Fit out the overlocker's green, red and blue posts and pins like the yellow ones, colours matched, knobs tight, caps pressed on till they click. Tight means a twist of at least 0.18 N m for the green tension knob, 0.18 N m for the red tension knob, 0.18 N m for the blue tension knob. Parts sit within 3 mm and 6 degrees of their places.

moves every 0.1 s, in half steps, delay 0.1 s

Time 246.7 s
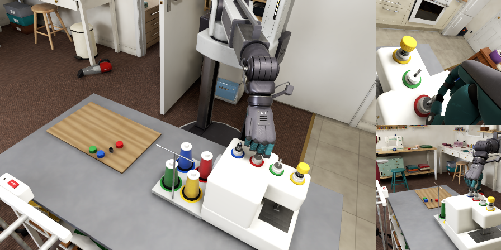C541 R557635380501600507503507400000t518534604i519560604m507533573r492529566l483531558e552585428

hold
R498508498
R498516498
R498520500
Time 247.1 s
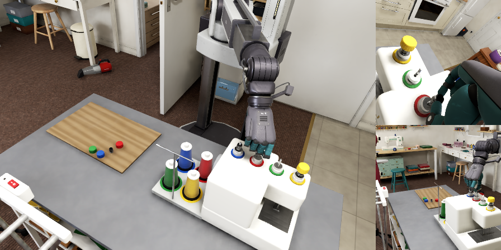C541 R557637379501600507503507400000t518534604i519560604m507533573r492529566l483531558e552586428

R498516500
R496514501
R496512501
hold
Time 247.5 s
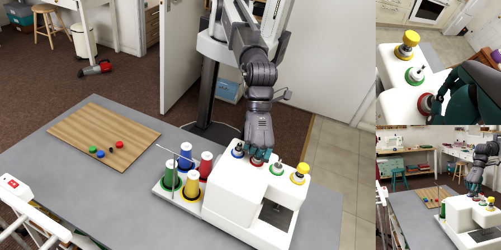C541 R557640379501600507503507400000t518534604i519560604m507533573r492529566l483531558e552588428

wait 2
Rt499501499i500497499r500500499l500500501
Rt499500500i500500501r500500499l500500499
Rt500499500i500501500r499500500l501500500
R498498498t500499500r499500500l501500500
R498478498t500498500i500501500r500500501
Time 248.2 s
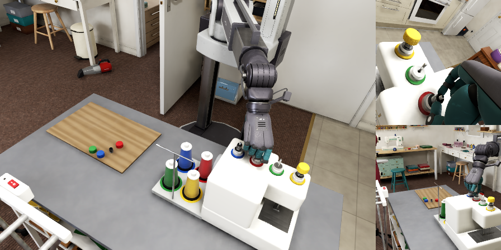C541 R557640379501600507503507400000t518533604i519561604m507533573r491529566l483531558e552589428

R496456499i500501500r501500500
R486442501t500495500i499505501m500500501l500500501
R472442501t500492500i499508500m500502504r500500503l500501504
R441456511502498500500t499492501i498509500m500503506l500500508
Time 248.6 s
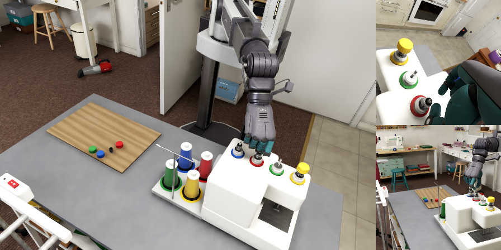C541 R555630379501600507503507400007t518528604i518566605m507533574r492529567l483531559e550580428

R410476520t499495500i499506500m500502509r499502509l500500505
R395498529502498500500m500501506l500501508
R395516535502498502500m500501503
R397530539502498502500m500501503r500501503l500501502
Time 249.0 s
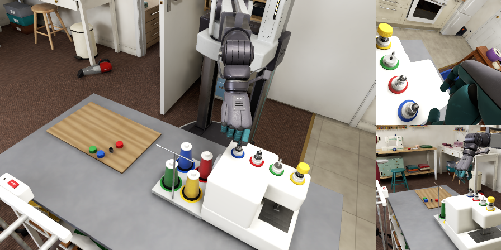C541 R535628385501600508505508400016t517523604i517572605m507535582r491531576l482532568e533578433

R401538538502498502500l500501502
R401544538502498502500
R401548538502498502500m500500502l500500503
R406548539502498500500l500500501
